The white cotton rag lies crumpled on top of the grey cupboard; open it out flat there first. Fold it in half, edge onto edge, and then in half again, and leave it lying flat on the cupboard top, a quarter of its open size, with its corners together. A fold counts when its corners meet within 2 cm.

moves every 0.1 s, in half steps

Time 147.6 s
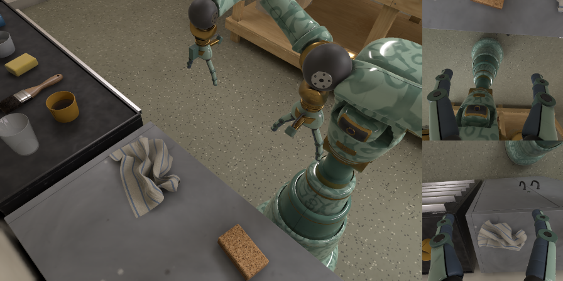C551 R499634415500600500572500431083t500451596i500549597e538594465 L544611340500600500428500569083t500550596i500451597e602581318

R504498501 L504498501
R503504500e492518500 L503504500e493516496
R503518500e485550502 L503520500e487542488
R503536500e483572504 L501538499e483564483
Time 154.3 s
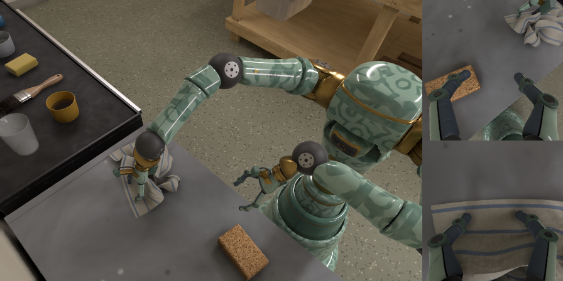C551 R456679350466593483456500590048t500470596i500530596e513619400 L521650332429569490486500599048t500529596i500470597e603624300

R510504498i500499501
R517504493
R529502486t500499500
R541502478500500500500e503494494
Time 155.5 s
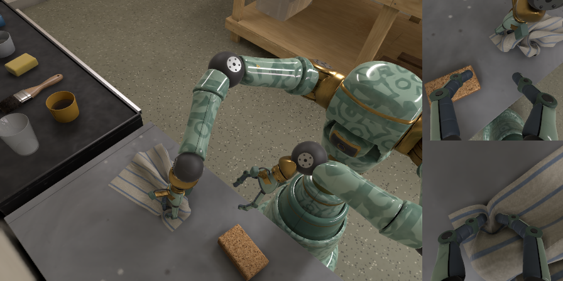C551 R479679335466593484456500590007t500489593i500507593e514616399 L521650332429569490486500599040t500526596i500475596e603624300

R526460483i500502502e504494496 L495498493i500499500
R510440495500498500500t500500501i500503502e504484504 L489500488500498500500t500502500i500497500
R491436522497494503500t500495501i500506502 L474504487501494499500i500499500
R476444551496488504500t500488502i500513502 L458508487500488497500
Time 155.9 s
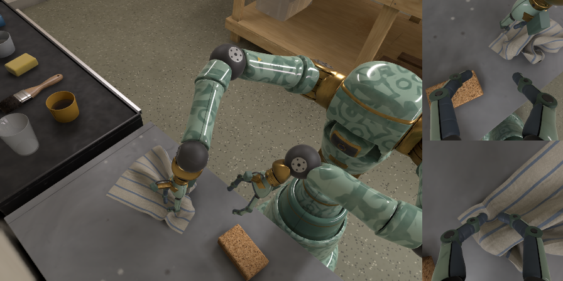C551 R480667337465592481453500588013t500488595i500512595e515613402 L517650329430570488483499599044t500528596i500473596e602624301

R463452577496480507500t500484502i500516502 L444514488501482496500
R453458595494476510500t500487501i500513501 L434518487501478496500
R451462603494474510500 L431520487501476496500
R453466600494476510500i500504500 L433520488500476494500
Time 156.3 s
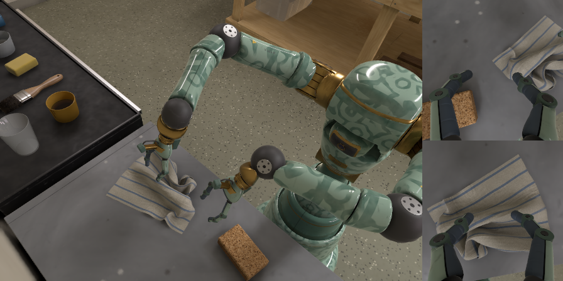C551 R469659357464589471438500579042t500473597i500526597e514613423 L502655327435573478467500594044t500528596i500473596e590626310

R463472580495480509500 L446514489501480496500
R473478557497484506500 L463510491503486497500
R487486529 L484504494501492499500
R499494510499498501500
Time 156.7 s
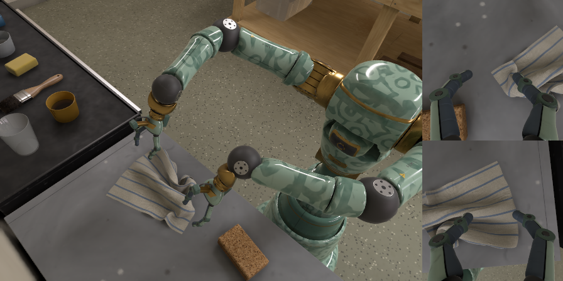C551 R464655367464587466432500573044t500472597i500527597e515616434 L495657325439575473459500591044t500528596i500473596e582628319

L504498498
hold
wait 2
R503498500
R501498499 L504498501
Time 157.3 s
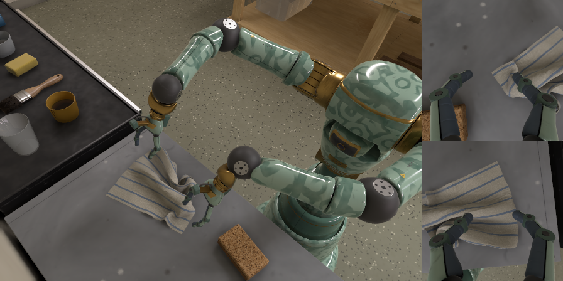C551 R464655367463586466432500573044t500472597i500527597e515616435 L495657325439574473459500591044t500528596i500473596e582628319

hold
hold
hold
R492510491499496501500t500504499i500494499 L500510503499496501500t500496500i500505500
R479526479497494503500t500515497i500479495 L493526505499492501500t500486498i500521496
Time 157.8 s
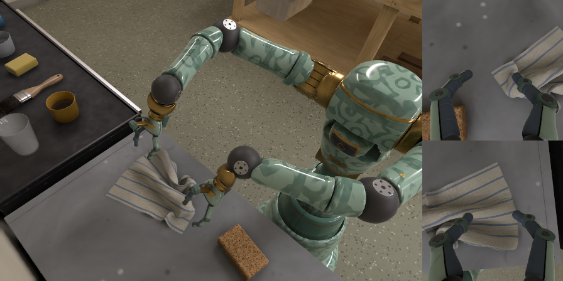C551 R463656366463586465431500572042t500473596i500526597e514616433 L495658325439574472458500591043t500527596i500473597e582628320

R463546464496490504500t500507499i500491499 L486544506497488503500t500495499i500508499
R451560453493486505500t500498501i500503501 L482554511497484506500t500483495i500523492
R445566448492486506500e481532410 L484560512497482506500t500504501i500492502
R446564449492486506500i500507501e487538403 L484560512499484504500
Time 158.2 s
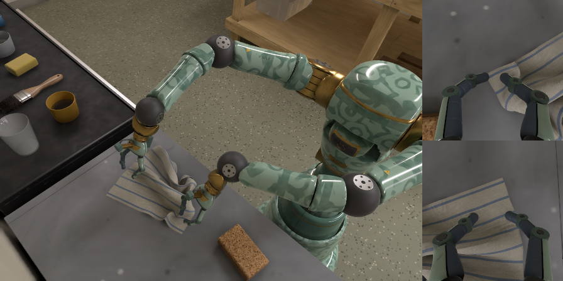C551 R452669356464584458425501566032t500477596i500520596e511621420 L490669327441572464448500585011t500513594i500491593e578634326

R462554461495488506500e495532412 L489552509497488503500
R479546476496492504500e505514422 L495542506499492501500
R489528488e508506437 L500530503499494501500
R497512495e508506461 L503520503
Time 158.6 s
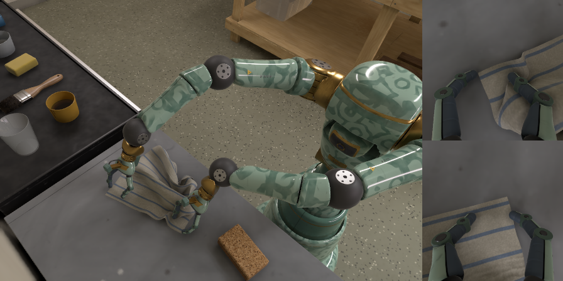C551 R445679350464581454421500561036t500476597i500523597e511624404 L488679328442571459442500582034t500522596i500478597e575640333

R504506501e502508483 L504510501
R506504503500500500500e501508493
hold
hold
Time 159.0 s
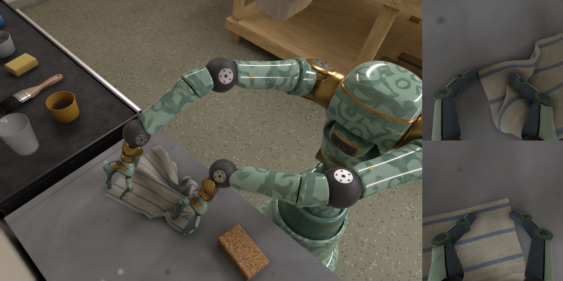C551 R445679350464581453421500561036t500476596i500523596e512624403 L488680328442570459442500581034t500522596i500478597e574641333

Rt500504500i500497501 Lt500497501i500504500
Rt500505500i500495500 Lt500496500i500505500
Lt500495500
Rt500505500i500495500 Lt500495500i500505500
Rt500505500i500495500 Lt500495500i500505500
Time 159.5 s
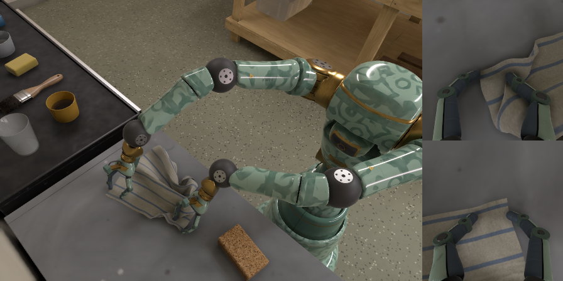C551 R445679350464581453421500561030t500478596i500520597e512624403 L488680328442570459442500581027t500519596i500481597e574641333

Rt500505500i500495500 Lt500495500i500505500
Rt500505500i500495500 Lt500495500i500506500
Rt500505500i500495500 Lt500495500i500506500
Rt500506500i500495500 Lt500495500i500506500
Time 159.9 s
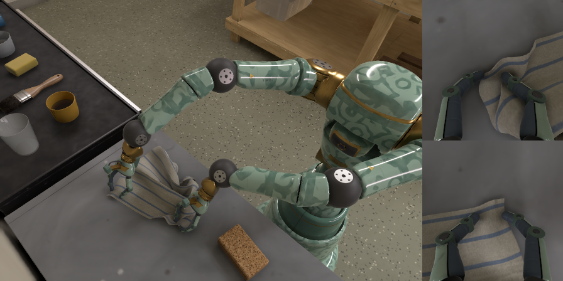C551 R445679350464581453421500561023t500480597i500515597e512624403 L488680328442570459442500581017t500514596i500486597e574641334

Ri500495500 Lt500495500i500506500
Rt500506499i500495500 Lt500495500i500506500
Rt500507499i500495500 Lt500495500i500507499
Ri500495500 Lt500495500i500507499
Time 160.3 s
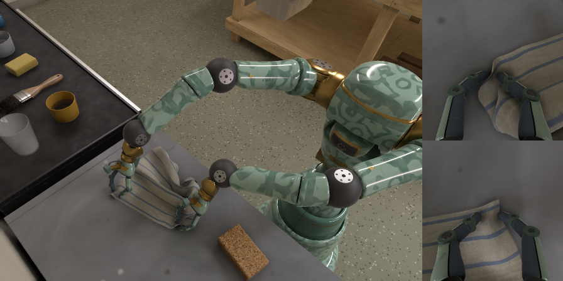C551 R445679350464581453421500561016t500483597i500510596e512624403 L488680328442570459442500581008t500509596i500490598e574641334

Ri500496500 Lt500495500i500507499
Rt500506499i500496500 Lt500495500i500506500
Ri500496500 Lt500494500i500506500
Rt500506500i500496500 Lt500499499i500507499
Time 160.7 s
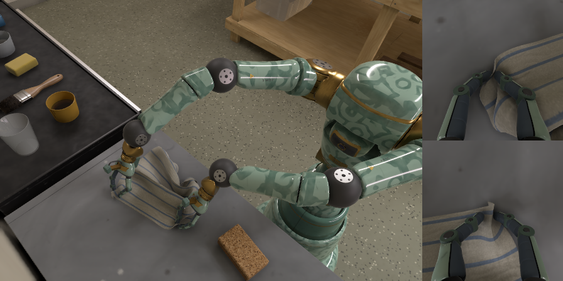C551 R445679350464581453421500561009t500485597i500505597e512624403 L488679328442570459442500582001t500507597i500495598e574641334

Ri500495500 Lt500494498i500508497
Rt500506500i500495500 Lt500489495i500514493
Rt500506499i500495500 Lt500486494i500517490
Rt500507499
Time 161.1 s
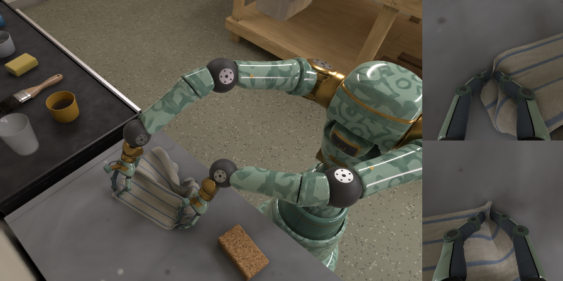C551 R445679350464581453421500561002t500488597i500501597e512624403 L488679328442570459442500581000t500506598i500496598e574641334

Rt500504499i500498499
Rt500509497i500491495 Lt500487494
Rt500513495i500485491
Rt500513494i500485491
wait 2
Rt500513495
hold
Ri500484490 Lt500486493i500519489
R503496503t500519491i500478484 L504496498t500482489i500525483
R504486504t500520490i500477482 L506484500t500481488i500526481
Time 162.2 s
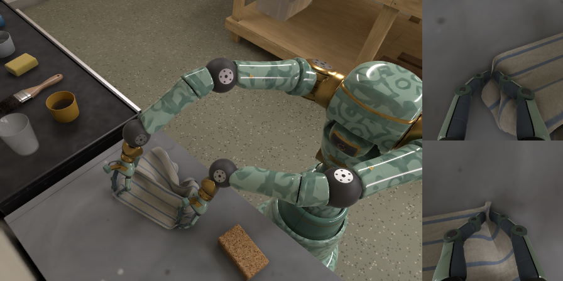C551 R445679350464581453421500561000t500489597i500499597e512624403 L488679328442571459442500582000t500505597i500496598e574641334

R512462508500502500500 L512460505501502499500t500482490i500524484
R524436516500504500500t500515493i500481487e505456534 L520436510t500487494i500518490
R538418526501506499500t500510496i500488493e509444553 L532420518501504499500t500490495i500515492
R549412535501506499500e517438566 L541412526501506499500
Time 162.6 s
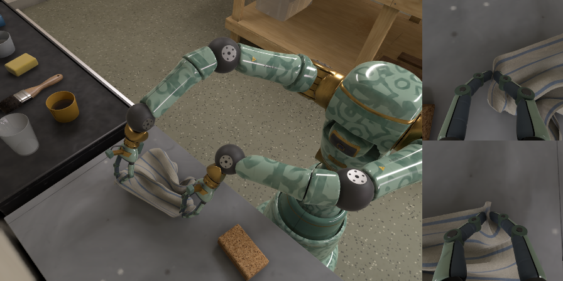C551 R450665354463581455423500563000t500489597i500500597e513614410 L492666331442572461444500583000t500505597i500496598e576633329

R555408541501508499500t500511496e524440569 L548408530501508499500i500515492
R558406543503508500500e531444568 L551408532501508499500
R559406545504510498500 L550408534503508497500
R561406546503510497500 L550406534501508496500
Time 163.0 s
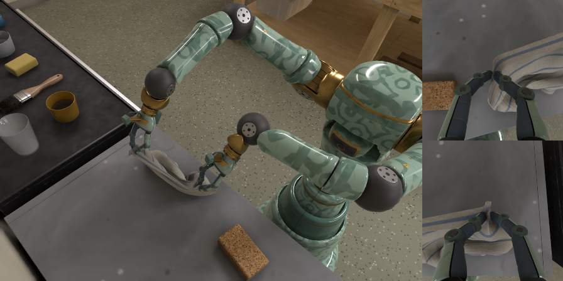C551 R461646363461583459427500568000t500489597i500500597e520601425 L502646338441573465449500586000t500505597i500496598e582622322

R561408546501510499500 L551408532501510496500
R559408545501508499500 L552410535503510497500
R561420546501508499500 L553420534501508499500
R562436547501508499500 L554436535501506499500
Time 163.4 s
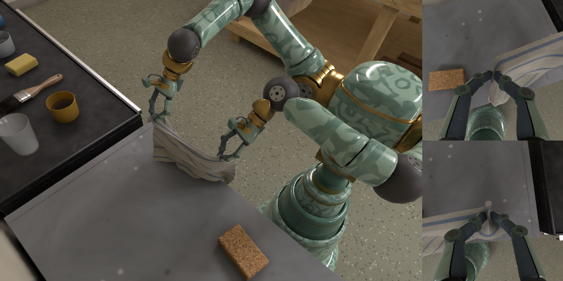C551 R472630372460583462431500572000t500489597i500500597e530592437 L511630344441574469454500589000t500505597i500496598e586611321

R565460550501508499500 L556462536503506497500
R568482553501506499500e547490553 L556484539503506497500
R570498554501506499500e548496554 L559500539501506499500
R570506554501506499500 L560506540501506499500
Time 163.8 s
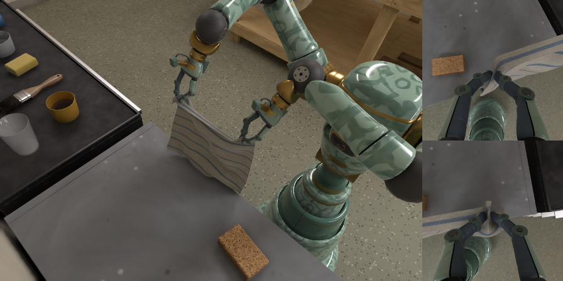C551 R488625385459584465435500576000t500489597i500500597e541590450 L524626354440576473459500591000t500505597i500496598e590607319

R567508551501506499500 L557508538501506499500
R561508546501506499500 L552508535500504497500
R547504534e522520538 L540506527
R531502522e507524528 L528504517500502500500
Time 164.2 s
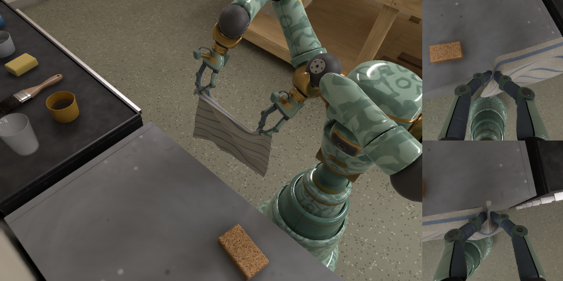C551 R498627393458584466438500578000t500489597i500500597e550593461 L533627360441577475461500592000t500505597i500496598e591605319

R516502512501502499500e499514513 L515502508
hold
hold
hold
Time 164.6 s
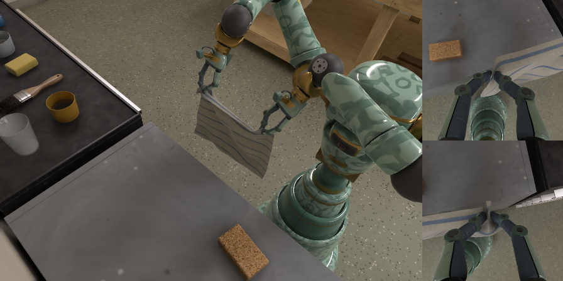C551 R500627394459585467438500579000t500489597i500500597e550595462 L534627361441576475462500592000t500505597i500496598e592605319

E497500
E479499
E448496
E415494
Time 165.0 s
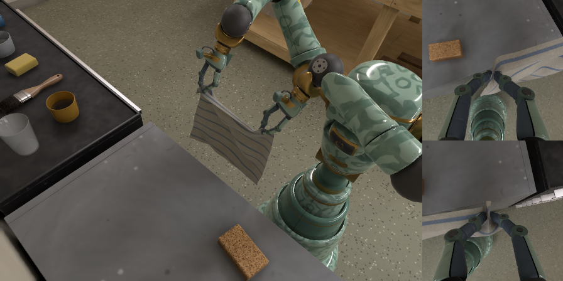C551 R500627394459585467438500579000t500489597i500500597e550595462 L534627361441577475462500592000t500505597i500496598e592605319

E393493
E390493
E407494
E441496
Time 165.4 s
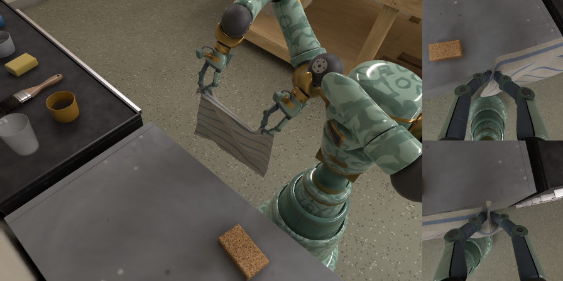C551 R500627394459585467438500579000t500489597i500500597e550595462 L534627361441577475462500592000t500505597i500496598e592605319

R504498501
hold
hold
hold
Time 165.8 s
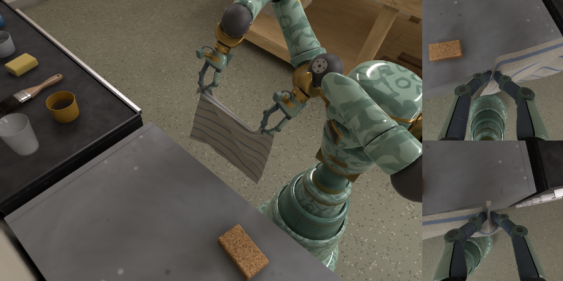C551 R500627394459585467438500579000t500489597i500500597e550595463 L534627361441577475462500592000t500505597i500496598e592605319

hold
hold
hold
hold
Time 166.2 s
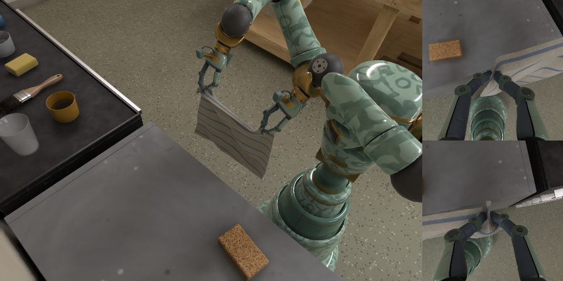C551 R500627394459585467438500579000t500489597i500500597e550595463 L534627361441577475462500592000t500505597i500496598e592605319

hold
hold
hold
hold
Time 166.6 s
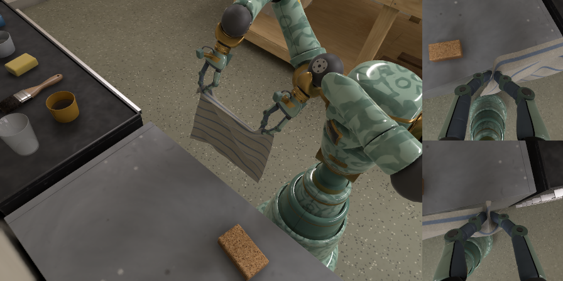C551 R500627394459585467438500579000t500489597i500500597e550595463 L534627361441577475462500592000t500505597i500496598e592605319

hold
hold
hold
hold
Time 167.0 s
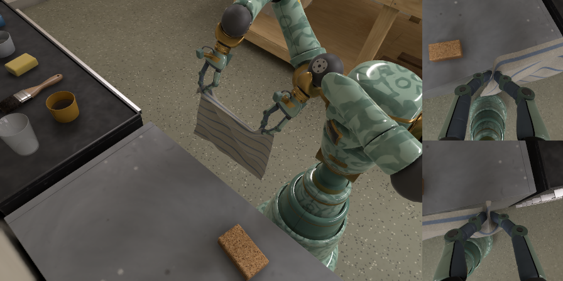C551 R500627394459585467438500579000t500489597i500500597e550595463 L534627361441577475462500592000t500505597i500496598e592605319

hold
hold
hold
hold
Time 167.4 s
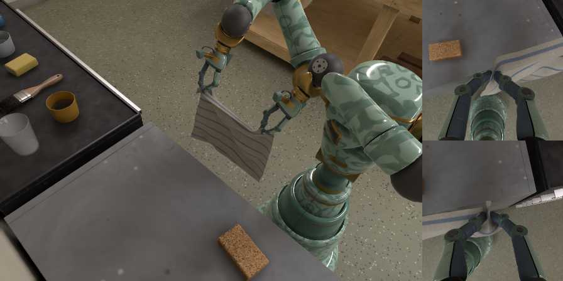C551 R500627394459585467438500579000t500489597i500500597e550595463 L534627361441577475462500592000t500505597i500496598e592605319

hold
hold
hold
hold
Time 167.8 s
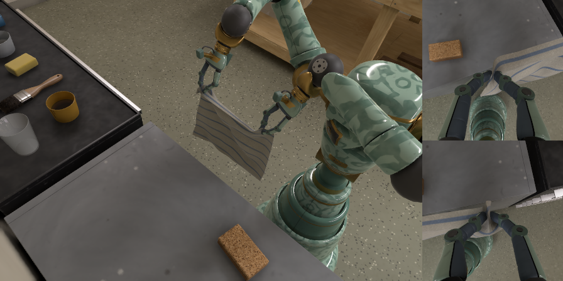C551 R500627394459585467438500579000t500489597i500500597e550595463 L534627361441577475462500592000t500505597i500496598e592605319

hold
R500508498 L500510498
R497522494t500512495i500486492 L497522494t500488494i500516491
R486540482 L488540483i500517491
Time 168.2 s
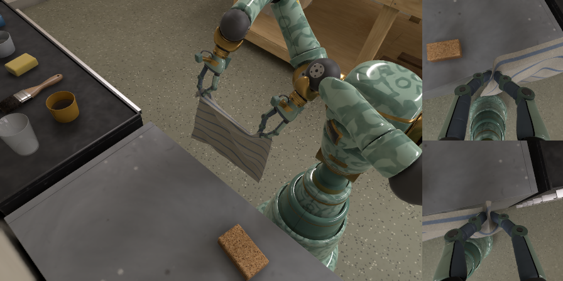C551 R499630394459585467438500579000t500489597i500500597e549595462 L533630361441577475462500592000t500505597i500496598e591607318

R475552471500500502500 L477552471
R462556458i500485491 L462556458500502504500
R453554449498500502500 L452554446
R446552442498500504500 L446554440497502506500
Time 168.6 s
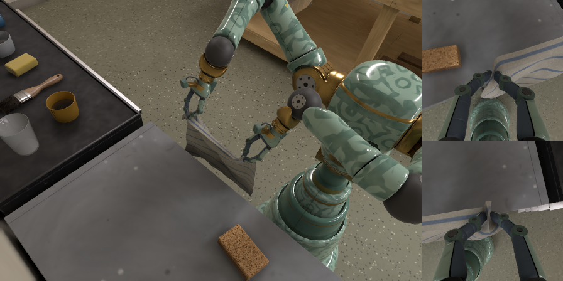C551 R489643384458584467438500579000t500489597i500500597e539595454 L524643350439575476463500593000t500505597i500496598e591615314

R444550438498502504500 L444552438497500506500
R445548436 L444550438497500506500
R442548437498502504500e449506412 L443548435497502506500
R444550438e453512410 L442548437497502506500
